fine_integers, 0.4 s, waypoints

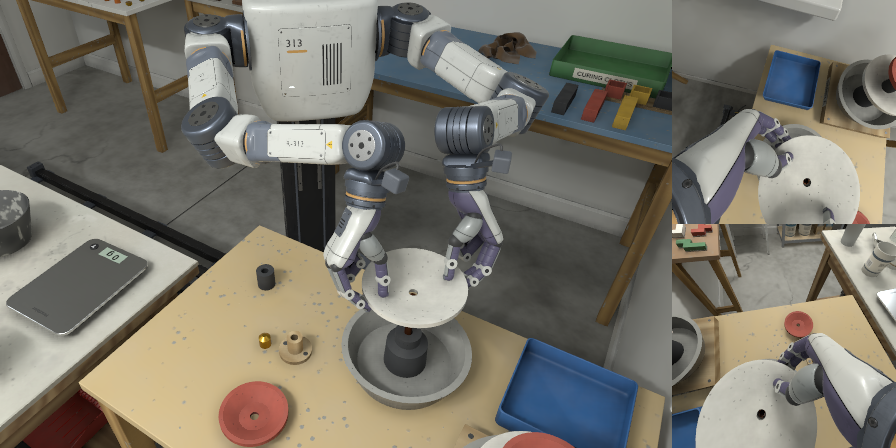R 725 -6 199, 33 41 -85, 23 -91 -35, 11, tips 15 35 124, 24 66 125, 7 56 126, -10 43 56, -22 42 51. L 713 123 203, 37 -58 -73, -16 -81 56, 7, tips 15 -40 123, 23 -66 125, 5 -58 125, -10 -43 56, -22 -42 51. Base. Camera 1250 -162 782, -76 14 -63, 18 98 0
72524,-581,19851,-26862,-2279,-5271,1081,1541,3494,12350,2370,6568,12544,672,5581,12578,-1045,4287,5593,-2218,4198,5080,71289,12333,20320,24582,-500,5486,672,1463,-3996,12324,2334,-6558,12506,539,-5779,12519,-1022,-4298,5612,-2189,-4152,5070,0,0,0

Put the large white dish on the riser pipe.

72327,-544,19251,-26968,-2325,-5195,0,1041,4894,11850,2271,6004,12363,572,4581,11978,-1066,4313,5589,-2143,4090,5198,71093,12369,19720,24551,-472,5404,0,1391,-5198,11900,2271,-6072,12328,519,-4766,12001,-1059,-4246,5574,-2150,-4151,5063,-4,-9,0
